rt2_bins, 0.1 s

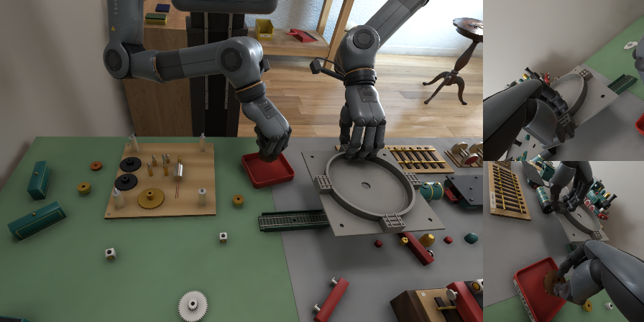R 461 64 77, -1 0 -100, 79 61 -1, 3, tips 17 32 123, 24 58 125, 6 45 64, -14 43 57. L 520 227 124, 25 -1 -97, -97 7 -25, 20, tips 16 -26 123, 25 -62 125, 6 -62 124, -14 -67 121. Base. Camera 903 -113 510, -68 18 -71, 17 98 9

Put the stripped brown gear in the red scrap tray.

0 128 128 128 128 128 128 255 128 128 128 128 128 128 128 128 128 128 128 129 128 128 128 128 128 128 242 128 128 128 128 128 128 128 128 128 128 128 128 128 128 128
